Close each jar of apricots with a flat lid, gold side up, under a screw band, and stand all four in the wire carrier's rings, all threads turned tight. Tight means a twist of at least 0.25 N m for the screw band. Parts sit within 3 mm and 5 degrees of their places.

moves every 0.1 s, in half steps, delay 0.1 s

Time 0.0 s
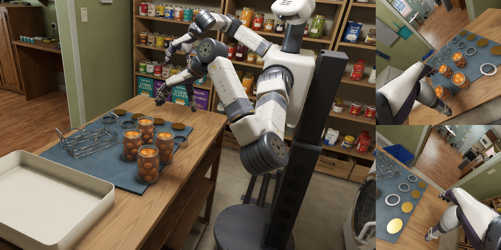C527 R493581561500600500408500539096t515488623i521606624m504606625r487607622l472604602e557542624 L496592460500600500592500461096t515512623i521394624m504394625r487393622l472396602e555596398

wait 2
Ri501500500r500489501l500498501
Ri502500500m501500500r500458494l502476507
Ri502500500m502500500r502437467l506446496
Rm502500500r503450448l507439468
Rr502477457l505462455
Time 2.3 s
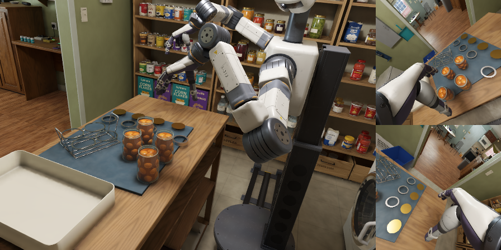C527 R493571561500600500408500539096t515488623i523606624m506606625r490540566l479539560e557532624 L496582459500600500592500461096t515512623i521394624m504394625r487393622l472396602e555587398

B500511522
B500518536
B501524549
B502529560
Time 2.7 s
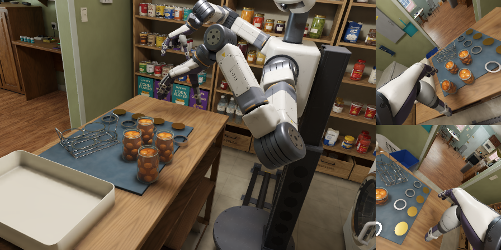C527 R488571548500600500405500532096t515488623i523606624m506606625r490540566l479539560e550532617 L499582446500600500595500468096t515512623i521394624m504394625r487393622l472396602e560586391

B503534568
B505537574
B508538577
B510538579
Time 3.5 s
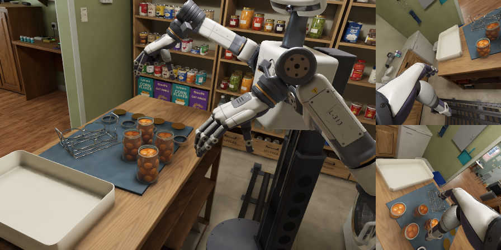C527 R475571464500600500400500490096t515488623i523606624m506606625r490540566l479539560e504532554 L526582376500600500600500510096t515512623i521394624m504394625r487393622l472396602e605587352

B511520547
B508514534
B505508521
hold
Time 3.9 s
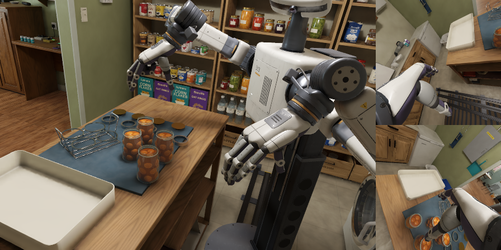C527 R476571440500600500402500478096t515488623i523606624m506606625r490540566l479539560e492532530 L538582359500600500598500522096t515512623i521394624m504394625r487393622l472396602e620587344

hold
hold
hold
hold
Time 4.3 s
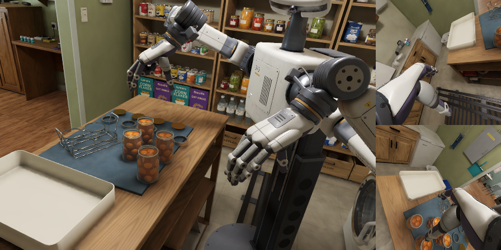C527 R476571440500600500403500477096t515488623i523606624m506606625r490540566l479539560e491532528 L538582359500600500597500523096t515512623i521394624m504394625r487393622l472396602e622587344

R504514514500508500500t500502501i500497501m500498500
R507528538500516500500t500512501i500492501m500488500
R511544566500526500500t500511501
R517554581500532500500t500506500i501495500m500495500
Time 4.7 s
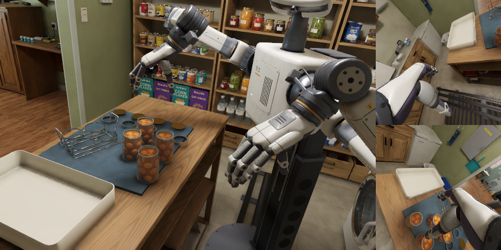C527 R477575444500600500401500485089t515495624i523599626m506599625r490540566l479539560e491533530 L538582359500600500597500523096t515512623i521394624m504394625r487393622l472396602e622587344

R520562586500536500500t500502500i501496500m500497500
R520564586502538501500t500506501m500497500r500500499e504496547
R519564587502538501500t500501500m500498500e510486549
R519564589502538501500e514480544
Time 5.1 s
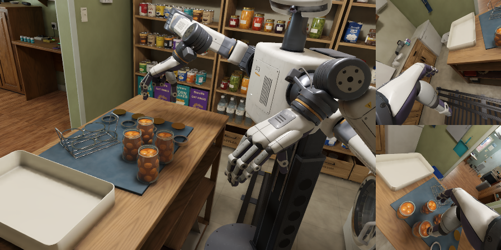C527 R481587462499600500401499511078t515501625i524594625m506594625r490540566l479539560e491535540 L538582359500600500597500523096t515512623i521394624m504394625r487393622l472396602e622587344

R521564590501538498500e510496543
R519564589501538498500e509498538
R519564589502538499500e508502536
R519562589502538501500e505510537
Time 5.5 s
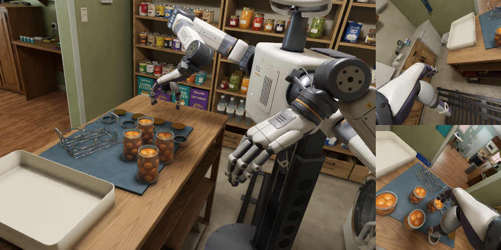C527 R485601481499600500407500537080t515500624i524594625m506594625r490540566l479539560e493534550 L538582359500600500597500523096t515512623i521394624m504394625r487393622l472396602e622587344

R519564589502538501500e499538546
R519566589500538500500e499552550
R519566589500538500500
R520564592502538499500
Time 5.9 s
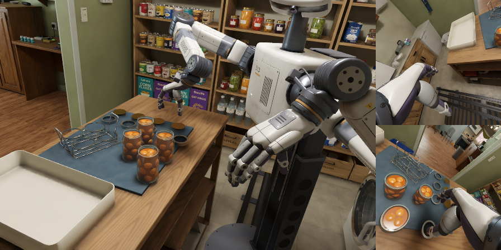C527 R489615500499600500421499561080t515500624i524594625m506594625r490540566l479539560e494540559 L538582359500600500597500523096t515512623i521394624m504394625r487393622l472396602e622587344

R521564590502538499500
R519564587502538501500
R519564587500538500500
R519564589500538500500
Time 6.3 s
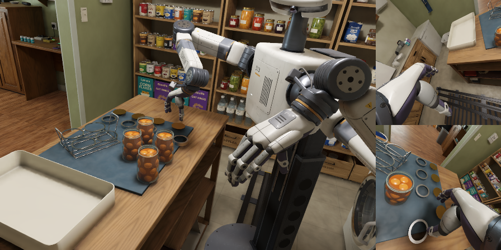C527 R493628519499600501441499581080t515500624i524594625m506594625r490540566l479539560e496550571 L538582359500600500597500523096t515512623i521394624m504394625r487393622l472396602e622587344

R517562587502538501500
R517560582502536501500e536532555
R515548567500528500500
R512536550500522500500
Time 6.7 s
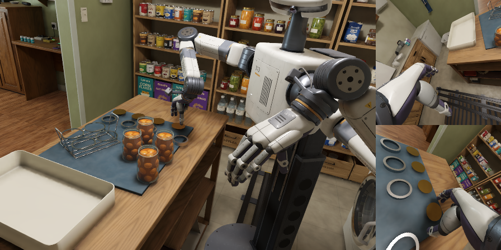C527 R497641536500600501464499593080t515500624i524594625m506594625r490540566l479539560e503559584 L538582359500600500597500523096t515512623i521394624m504394625r487393622l472396602e622587344

R506518527
R501506511502504501500
R500500500
hold
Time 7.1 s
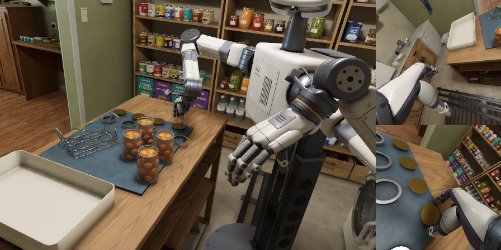C527 R498644542499600502471498596080t515500624i524594625m506594625r490540566l479539560e508561589 L538582359500600500597500523096t515512623i521394624m504394625r487393622l472396602e622587344

hold
hold
hold
R498514499
R498530499
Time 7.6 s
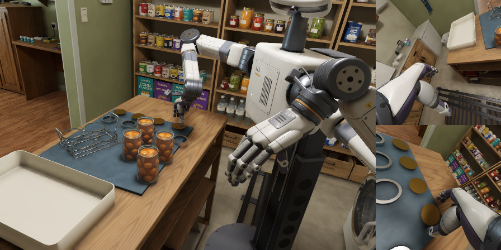C527 R498644541499600502471498596080t515500624i524594625m506594625r490540566l479539560e507561589 L538582359500600500597500523096t515512623i521394624m504394625r487393622l472396602e622587344

R498540499
R500536500
R500522500
R499508502
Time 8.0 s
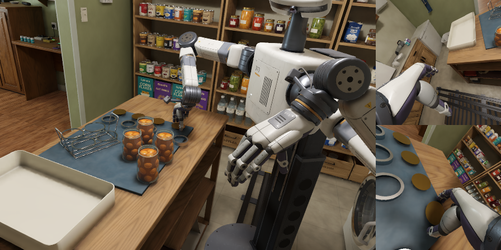C527 R498652541500600502471498596080t515500624i524594625m506594625r490540566l479539560e505564587 L538582359500600500597500523096t515512623i521394624m504394625r487393622l472396602e622587344

hold
R500500500t500506500i500495500m500495500
hold
Rt500506500i500496500m500495500
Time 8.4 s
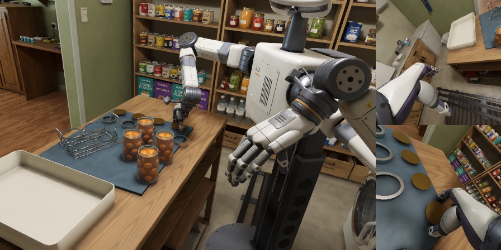C527 R498652541500600502471498596074t515502624i524591626m506591625r490540566l479539560e505565587 L538582359500600500597500523096t515512623i521394624m504394625r487393622l472396602e622587344

Rt500505500i500495500m500495500
hold
Ri500499500m500499500l500500499
Rr500500499
Rr500500498l500500499
Rt500502500m500499500l500500499
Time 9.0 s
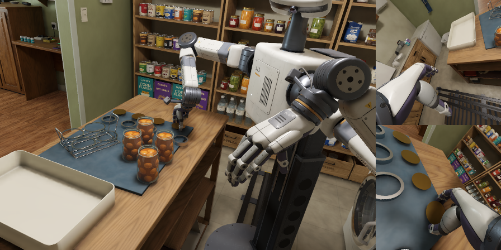C527 R498652541500600502471498596065t515507624i524588625m506587625r490540564l479539558e505565586 L538582359500600500597500523096t515512623i521394624m504394625r487393622l472396602e622587344

Rm500498500
Ri500499500
R500496500
R501478498500496500500
R499454491500488500500
R495434469500480500500
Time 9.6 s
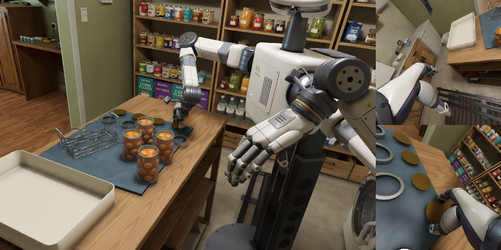C527 R498649541500600502469498595065t515507624i524587625m506587626r490540564l478539558e506563588 L538582359500600500597500523096t515512623i521394624m504394625r487393622l472396602e622587344

R490426445500472500500e478454470
R485430420500468500500
R482440407500466500500
R480450400501466498500
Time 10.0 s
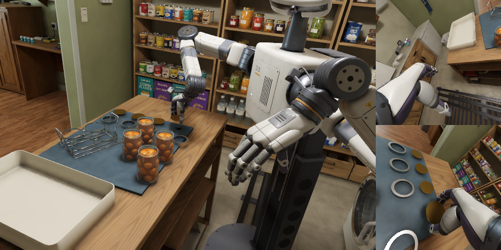C527 R496635528499600501450498587065t515507624i524587625m506587626r490540564l478539558e499554578 L538582359500600500597500523096t515512623i521394624m504394625r487393622l472396602e622586344

R481456396500466500500
R482462394500466500500e463464409
R480466394498468499500e473448402
R480466394498468499500e482448407
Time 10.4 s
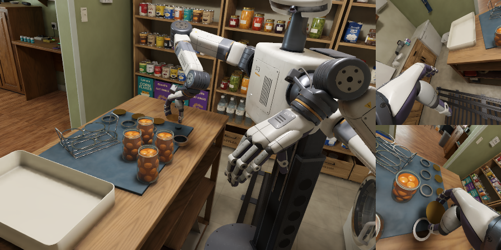C527 R492627510499600502433498574065t515507624i524587625m506587626r490540564l478539558e493549564 L538582359500600500597500523096t515512623i521394624m504394625r487393622l472396602e622586344

R480466394500468500500e486462416
R481466398500468500500e491476426
R482468402498468499500e496478436
R485472418498474499500
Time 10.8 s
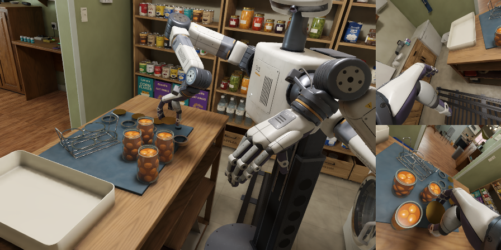C527 R488619485499600502416498554065t515507624i524587625m506587626r490540564l478539558e490539542 L538582359500600500597500523096t515512623i521394624m504394625r487393622l472396602e622586344

R488480442500482500500
R493488467498490501500
hold
hold
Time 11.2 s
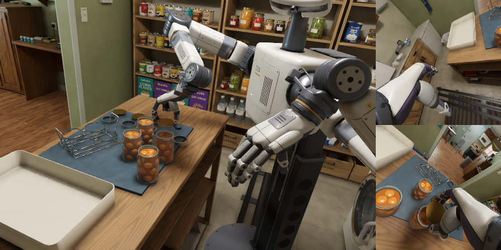C527 R486615474499600501410498544065t515507624i524587625m506587626r490540564l478539558e490538537 L538582359500600500597500523096t515512623i521394624m504394625r487393622l472396602e622586344

R499502502500500500500
hold
R500500500
hold
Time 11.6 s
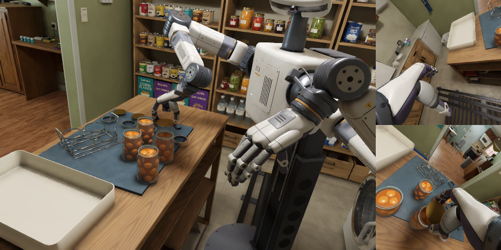C527 R486615474499600501410499544065t515507624i524587625m506587626r490540564l478539558e489538537 L538582359500600500597500523096t515512623i521394624m504394625r487393622l472396602e622587344

hold
hold
hold
R500518500
R502536499
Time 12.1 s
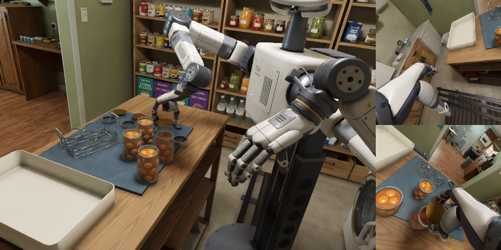C527 R486615474499600501410499544065t515507624i524587625m506587626r490540564l478539558e489538537 L538582359500600500597500523096t515512623i521394624m504394625r487393622l472396602e622587344

R502540499
R500532500
R500528500
R500524500
